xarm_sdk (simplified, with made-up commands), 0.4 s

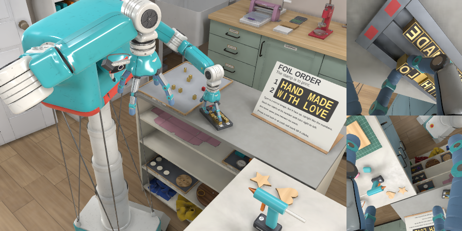R 381 -300 524, 0 0 -100, 0 100 0, 126, tips 0 -73 123, 72 0 123, 0 72 123, -72 0 123. L 408 342 39, 0 -1 -100, 67 74 -1, 15, tips 0 14 122, 89 0 114, 0 -14 124, -89 0 115. Base. Camera 699 -923 990, -29 74 -61, 93 36 1
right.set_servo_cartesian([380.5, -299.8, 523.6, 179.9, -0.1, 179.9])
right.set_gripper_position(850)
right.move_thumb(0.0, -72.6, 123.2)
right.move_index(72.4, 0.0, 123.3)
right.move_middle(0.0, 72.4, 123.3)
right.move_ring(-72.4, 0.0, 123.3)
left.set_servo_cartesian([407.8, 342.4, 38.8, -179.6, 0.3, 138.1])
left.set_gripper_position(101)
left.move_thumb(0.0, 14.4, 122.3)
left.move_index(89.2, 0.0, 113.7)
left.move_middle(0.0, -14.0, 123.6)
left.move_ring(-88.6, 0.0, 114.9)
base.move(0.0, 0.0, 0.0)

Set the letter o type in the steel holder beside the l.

right.move_ring(-72.3, 0.0, 123.3)
left.set_servo_cartesian([409.6, 341.3, 36.9, -179.6, 0.3, 138.1])
left.set_gripper_position(2)
left.move_thumb(0.0, 12.4, 122.3)
left.move_index(89.3, 0.0, 113.6)
left.move_middle(0.0, -9.0, 121.6)
left.move_ring(-92.3, 0.0, 111.6)
base.move(0.0, 0.1, 0.0)
